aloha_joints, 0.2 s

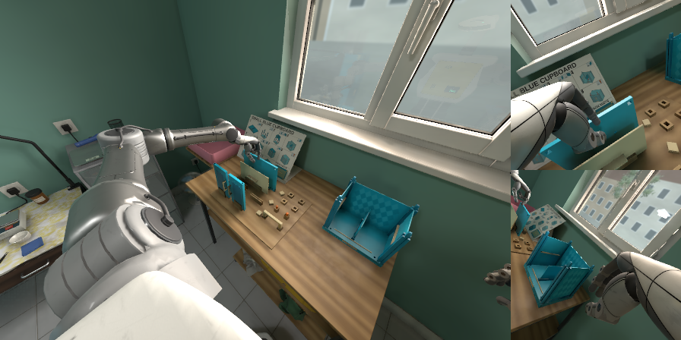R joints 10 65 -17 136 46 -44 24, 561 -264 262, 34 24 -91, 74 52 42, 19, tips 16 33 134, 25 68 135, 7 68 136, -11 68 131. L joints 25 83 -33 96 93 -36 7, 639 519 202, 8 -26 -96, -98 16 -13, 5, tips 16 -35 134, 17 -66 135, 7 -47 80, -11 -43 71. Torso joints 753. Base. Head 42 39. Camera 118 58 702, 58 51 -64, 66 -75 0
[0.438, 1.441, -0.570, 1.676, 1.629, -0.633, 0.116, 0.05, 0.016, -0.035, 0.134, 0.017, -0.066, 0.135, 0.007, -0.047, 0.080, -0.011, -0.043, 0.071, 0.168, 1.130, -0.296, 2.366, 0.809, -0.763, 0.415, 0.18, 0.016, 0.033, 0.134, 0.025, 0.068, 0.135, 0.007, 0.068, 0.136, -0.011, 0.068, 0.131, 0.753, 0.000, 0.000, 0.000, 0.727, 0.687]

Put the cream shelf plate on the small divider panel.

[0.395, 1.444, -0.608, 1.689, 1.468, -0.556, 0.339, 0.05, 0.016, -0.035, 0.134, 0.017, -0.066, 0.135, 0.007, -0.047, 0.079, -0.011, -0.043, 0.070, 0.168, 1.129, -0.297, 2.365, 0.808, -0.764, 0.415, 0.18, 0.016, 0.033, 0.135, 0.025, 0.068, 0.135, 0.006, 0.068, 0.136, -0.011, 0.068, 0.131, 0.753, 0.000, 0.000, 0.000, 0.727, 0.687]
